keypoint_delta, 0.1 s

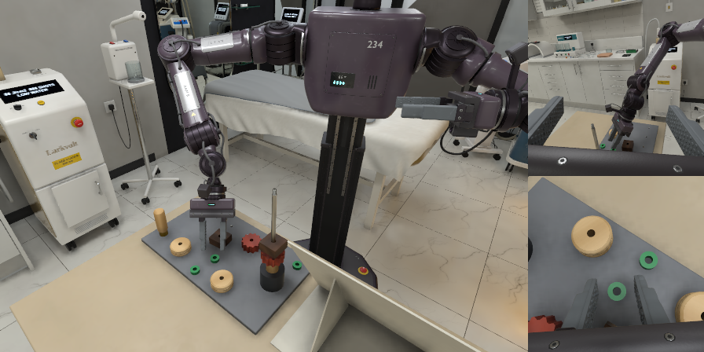R -128 583 573, 1 83 -56, -100 0 0, 38. L 249 188 519, -95 7 30, 31 21 93, 110. Base. Camera 1448, 0 54 84, 100 -1 0

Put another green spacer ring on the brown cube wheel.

R502508497498499500498500501 L500500500500500501500500501 B500500500
